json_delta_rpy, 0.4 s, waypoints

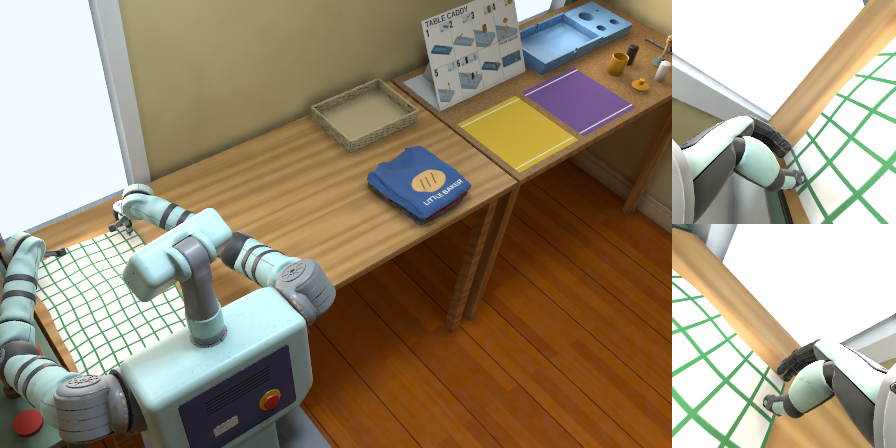R 719 -84 20, 3 2 -100, 100 0 3, 30, tips 13 18 104, 18 61 105, 3 60 105. L 716 178 20, 2 4 -100, -100 -1 -2, 30, tips 13 -18 105, 18 -60 105, 3 -60 105. Base. Camera -639 309 1491, 52 -44 -73, -59 -80 6

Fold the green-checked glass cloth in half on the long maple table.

{"right": {"position": {"x": -0.1, "y": -1.4, "z": -8.9}, "grip": 0.37, "thumb": {"thumb_x": -0.1, "thumb_y": -0.1, "thumb_z": -0.3}, "index": {"index_x": 0.0, "index_y": 0.1, "index_z": 0.0}, "middle": {"middle_x": 0.0, "middle_y": 0.2, "middle_z": -0.2}}, "left": {"position": {"x": -0.8, "y": -1.7, "z": -8.3}, "thumb": {"thumb_x": -0.2, "thumb_y": -0.3, "thumb_z": 0.0}, "index": {"index_x": 0.0, "index_y": -0.1, "index_z": 0.0}, "middle": {"middle_x": 0.0, "middle_y": -0.1, "middle_z": 0.0}}, "base": {"forward": 0.0, "left": -0.1, "turn_left": 0.0}}
